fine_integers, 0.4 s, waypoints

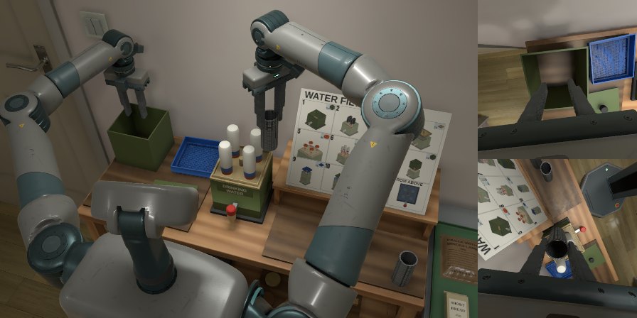R 605 -20 378, -1 0 -100, -82 58 1, 45. L 697 468 198, 0 0 -100, 6 -100 0, 46. Base. Camera -257 -295 1175, 64 27 -72, 35 -94 -4
60504,-2039,37787,14451,-27851,-80,4499,69660,46783,19760,31361,972,30,4580,0,0,0

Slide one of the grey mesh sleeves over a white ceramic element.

64304,8464,39702,18815,-25206,-18,4195,69640,46768,19770,31357,970,25,4580,-1,8,-1
